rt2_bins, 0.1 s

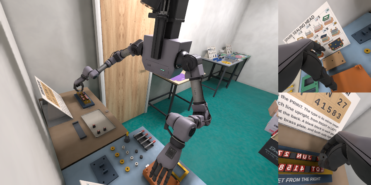R 384 -656 98, 0 1 -100, 87 -49 0, 20, tips 15 26 125, 22 61 126, 5 62 125, -12 42 56, -28 40 51. L 487 386 198, 0 0 -100, -100 0 0, 96, tips 15 12 123, 26 -105 124, 5 -106 125, -16 -106 122, -40 -102 103. Base. Camera 838 516 795, -65 -56 -51, -69 72 8

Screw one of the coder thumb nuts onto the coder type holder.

0 122 115 128 127 128 116 241 128 128 128 128 128 128 128 128 128 128 128 128 128 128 128 128 128 128 128 128 128 0 128 128 128 128 128 128 128 128 128 128 128 128 128 128 128 128 128 128
